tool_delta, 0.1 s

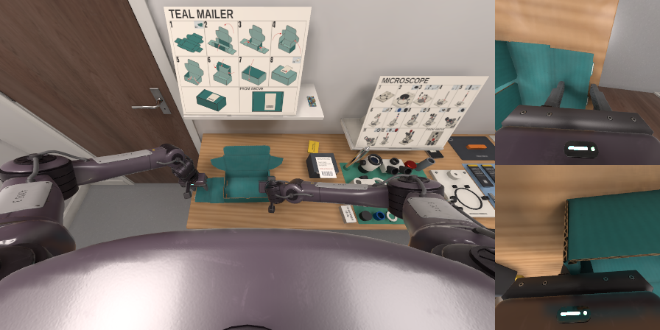R 103 750 331, -1 83 55, -100 0 -2, 9. L -231 758 305, 7 100 0, -100 7 -1, 50. Base. Head 0 60. Camera 772, 0 87 50, 100 0 0

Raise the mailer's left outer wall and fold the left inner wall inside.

R502500506500497501499 L500500504500500500500 B500500500 E500500
